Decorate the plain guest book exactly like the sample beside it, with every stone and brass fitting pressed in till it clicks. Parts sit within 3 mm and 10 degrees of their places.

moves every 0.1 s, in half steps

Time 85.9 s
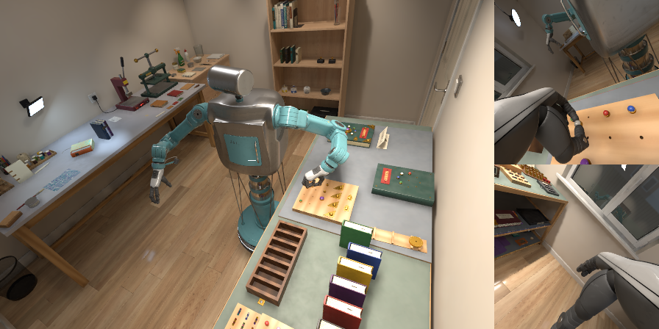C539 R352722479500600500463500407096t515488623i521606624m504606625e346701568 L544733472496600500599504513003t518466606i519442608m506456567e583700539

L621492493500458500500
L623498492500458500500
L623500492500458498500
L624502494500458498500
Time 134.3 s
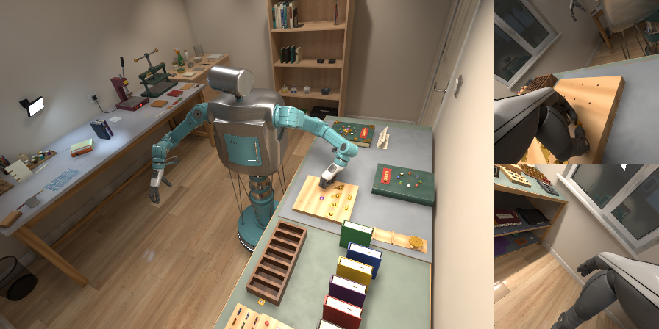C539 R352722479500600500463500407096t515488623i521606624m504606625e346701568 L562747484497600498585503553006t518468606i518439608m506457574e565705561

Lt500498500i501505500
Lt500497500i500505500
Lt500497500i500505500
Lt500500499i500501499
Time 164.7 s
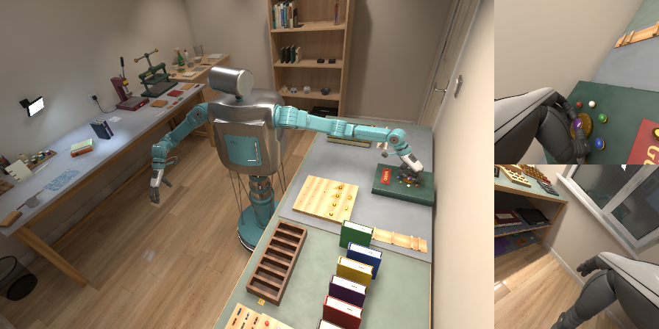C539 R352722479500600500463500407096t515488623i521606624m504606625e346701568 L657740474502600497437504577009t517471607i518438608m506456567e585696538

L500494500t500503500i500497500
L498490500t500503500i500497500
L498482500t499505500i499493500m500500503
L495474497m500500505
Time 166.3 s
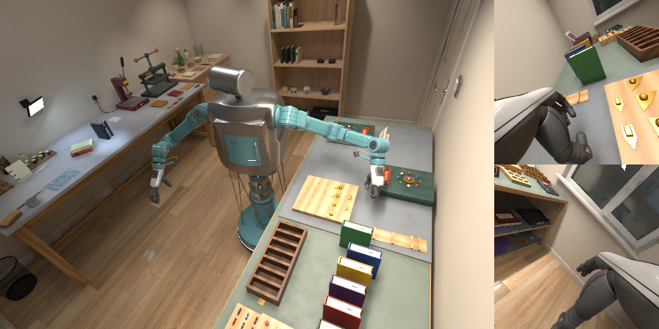C539 R352722479500600500463500407096t515488623i521606624m504606625e346701568 L598732450478598498504503600020t516477606i517429608m506457574e581702538

L397510452501540514500
L403522454503540512500e511500457
L431534467503540512500
L461542480503538512500
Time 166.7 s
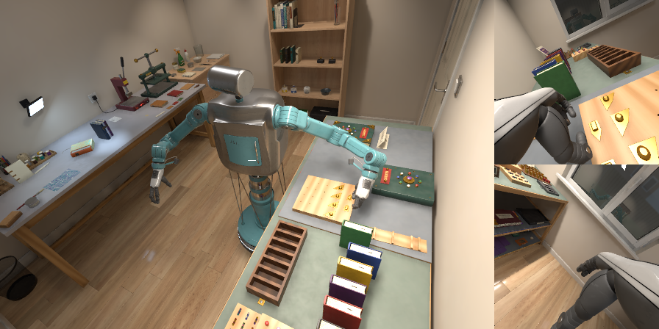C539 R352722479500600500463500407096t515488623i521606624m504606625e346701568 L580737443471595508533503594020t516477606i517429608m506457574e583702529

L484534491502532510500
L495520497502524508500
L500508500
hold
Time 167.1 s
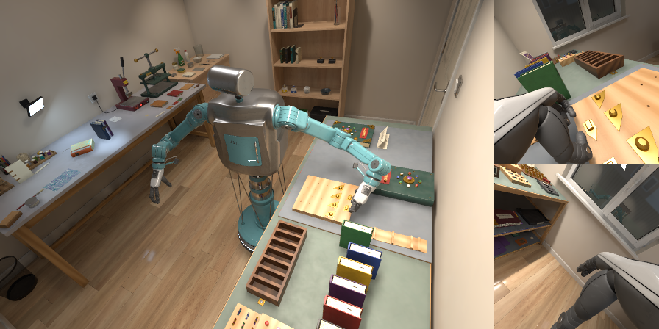C539 R352722479500600500463500407096t515488623i521606624m504606625e346701568 L578741442468594513546504589020t516477606i517429608m506457574e584702522

L500500500500500500500
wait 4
L493506504500502500500t501495500i501506500
L483512506500506500500
L479514507i501505500
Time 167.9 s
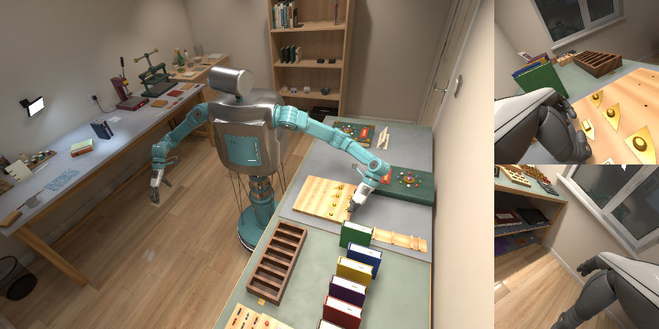C539 R352722479500600500463500407096t515488623i521606624m504606625e346701568 L577742443468594513548503588015t517474607i517433608m506457574e584703523

L481514506i500506500
L489518505t500499500i500505500
L495520503t500498500i500506500
L498514500t501497500i501506500
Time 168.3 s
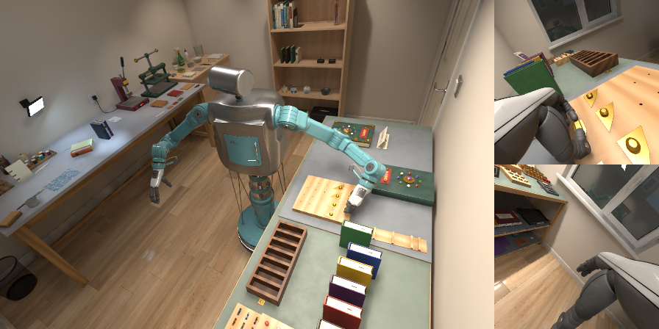C539 R352722479500600500463500407096t515488623i521606624m504606625e346701568 L574746444468594514548504587009t517472607i518439608m506457574e582704524

Lt500496500i500500499
Lt500500499i500502499
Lt500498499i501503498m500500498
Li501504498m500500497
Lm500500497
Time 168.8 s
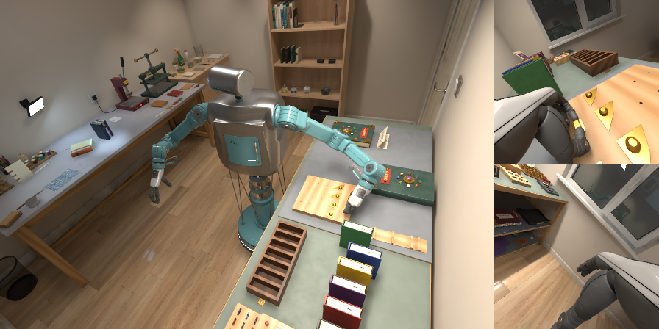C539 R352722479500600500463500407096t515488623i521606624m504606625e346701568 L574747444469594514548503587007t518470606i518440608m506457572e582704524

Lt500499499m500500497
Lm500500497
Lm500500497
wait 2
L500498500
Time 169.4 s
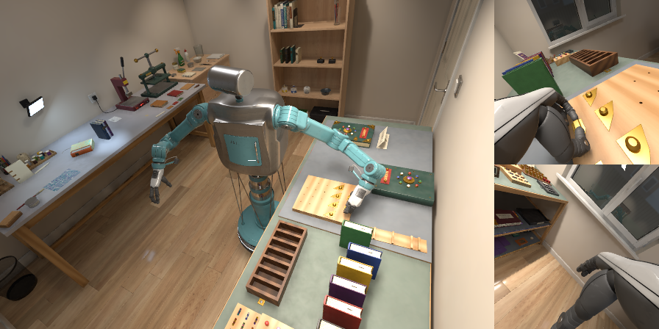C539 R352722479500600500463500407096t515488623i521606624m504606625e346701568 L574747444469594514548503587007t518470606i518440608m506457568e582704524

L500494500
L500492500
L500488500
L500480500
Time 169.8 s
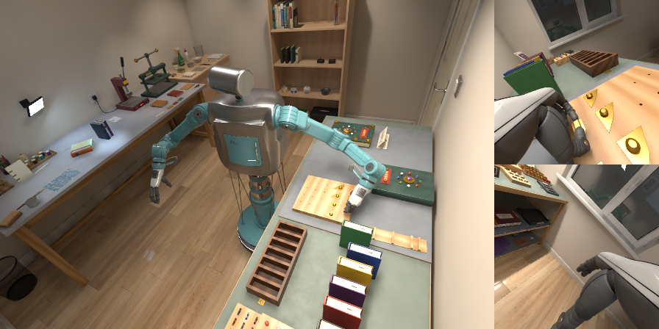C539 R352722479500600500463500407096t515488623i521606624m504606625e346701568 L574745444469594514548504587007t518470606i518440608m506457567e582704524

L502470502500498500500
L512462506500484500500
L524456513500466500500
L547458528500446500500
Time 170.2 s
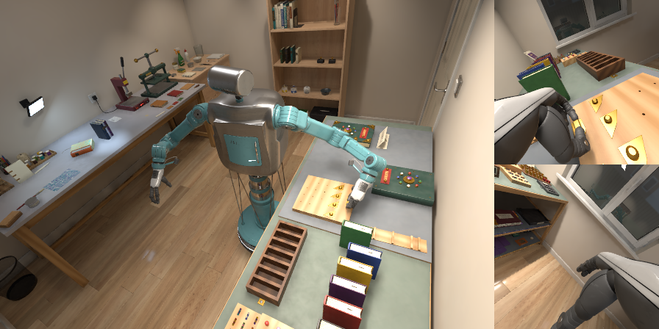C539 R352722479500600500463500407096t515488623i521606624m504606625e346701568 L576737445467594510538503593007t518470606i518440608m506457567e583703528

L569466542500430502500
L581478549500422502500
L585488550500422500500
L585496548500422498500
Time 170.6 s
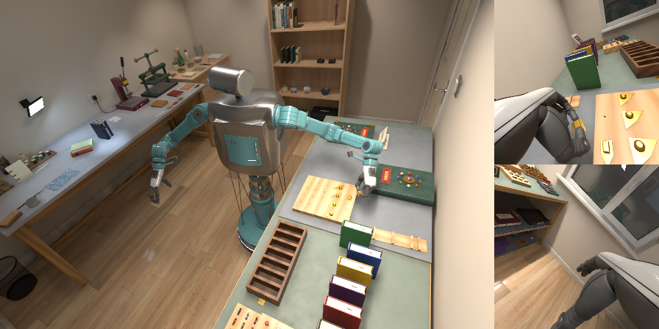C539 R352722479500600500463500407096t515488623i521606624m504606625e346701568 L593732453466594492485503599007t518470606i518440608m506457567e577704544

L585500548500422500500
L583500549500422500500
L583500551500422500500
L583500549502422500500
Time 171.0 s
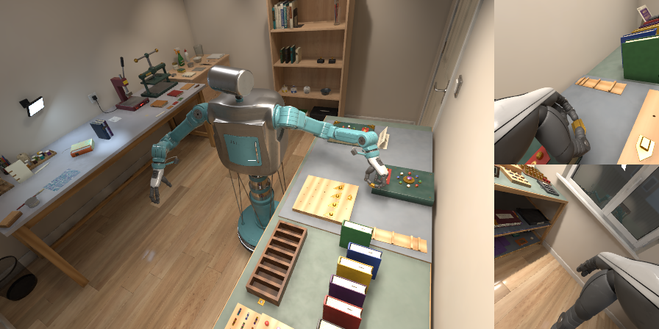C539 R352722479500600500463500407096t515488623i521606624m504606625e346701568 L611732463476594475434503575007t518470606i518440608m506457567e571707553

L583500547502420500500
L583502547500420498500
L583502547500422498500
L582500545502422500500
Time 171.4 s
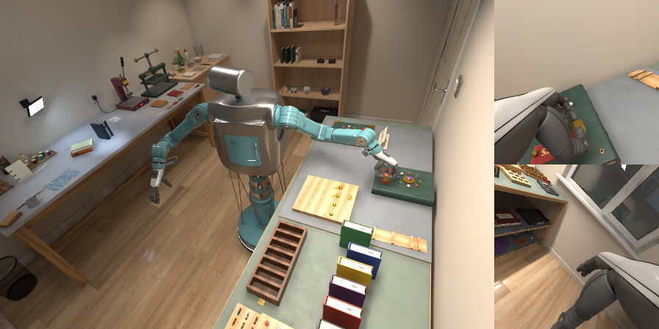C539 R352722479500600500463500407096t515488623i521606624m504606625e346701568 L630732472494594466404503527007t518470606i518440608m506457567e567711551

L582500543502420500500
L582502543500420500500
L584502542500420500500
L584502542502420500500
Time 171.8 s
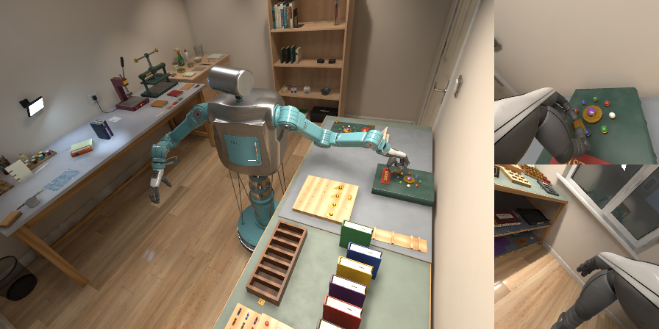C539 R352722479500600500463500407096t515488623i521606624m504606625e346701568 L648732482513594467405502470007t518470606i518440608m506457567e571713540

L581502539502420500500
L567508532502422500500e542476425
L548512522502424500500e538470424
L527514512502436500500e529474432
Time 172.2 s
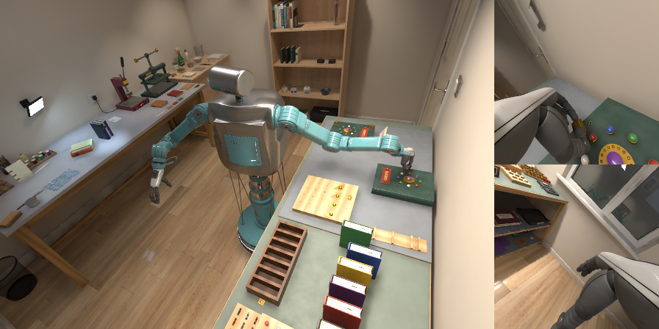C539 R352722479500600500463500407096t515488623i521606624m504606625e346701568 L663734489528594480436502423007t518470606i518440608m506457567e578709525

L513510503502454500500
L504506499502476500500
hold
hold
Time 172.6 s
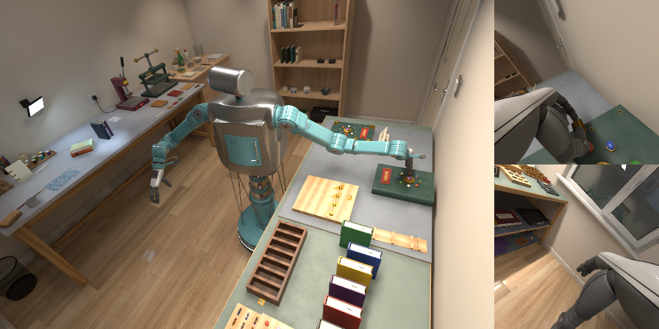C539 R352722479500600500463500407096t515488623i521606624m504606625e346701568 L665735490532594487454503411007t518470606i518440608m506457567e581707518

hold
hold
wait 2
L519512492
L534524486500502500500
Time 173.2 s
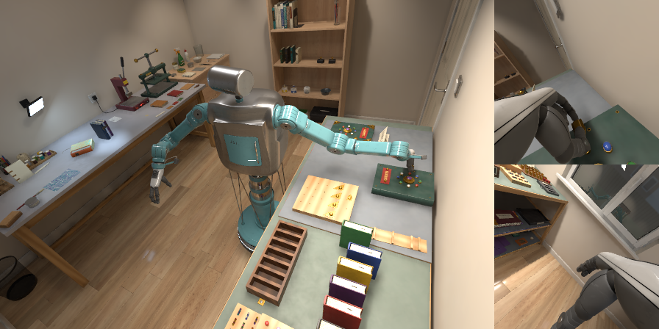C539 R352722479500600500463500407096t515488623i521606624m504606625e346701568 L667737489532594487454503412007t518470606i518440608m506457567e581706516

L528524487
L509516496
L500512500
L500512500
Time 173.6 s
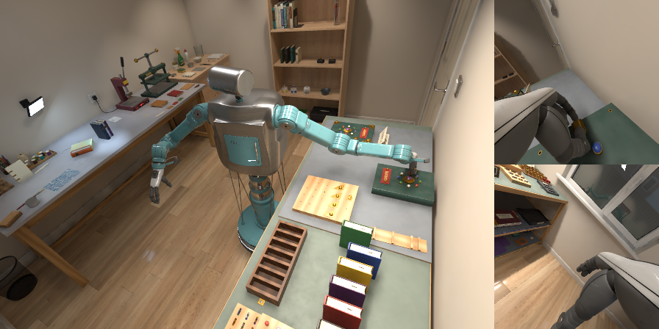C539 R352722479500600500463500407096t515488623i521606624m504606625e346701568 L670740488532594487453503412007t518470606i518440608m506457567e582704513

hold
hold
hold
hold
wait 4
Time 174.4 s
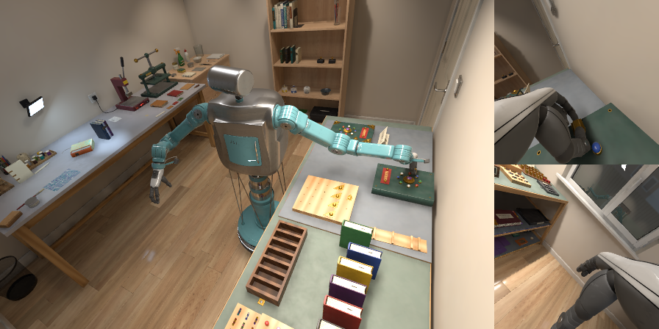C539 R352722479500600500463500407096t515488623i521606624m504606625e346701568 L670741488532594487453503412007t518470606i518440608m506457567e582704513

L498500500
L498494500
L500492502
L500494502
